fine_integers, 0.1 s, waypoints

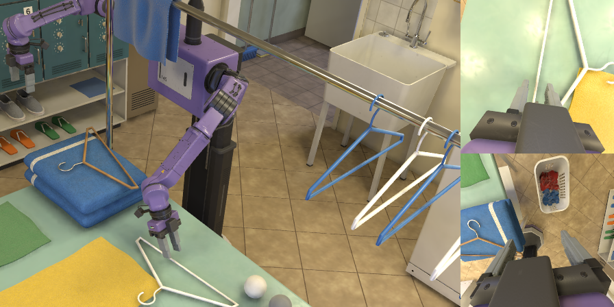R 625 -246 321, 0 0 -100, 0 -100 0, 94. L 562 510 43, -5 40 -91, 99 11 0, 35. Camera 1505 1490 1335, -64 -54 -55, -70 71 11
62480,-24624,32127,31416,3,19,9400,56161,50975,4273,-18719,-20839,-3924,3543

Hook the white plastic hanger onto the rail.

62456,-24621,32142,31416,3,18,9400,56187,50963,4267,-18802,-20887,-3904,3543
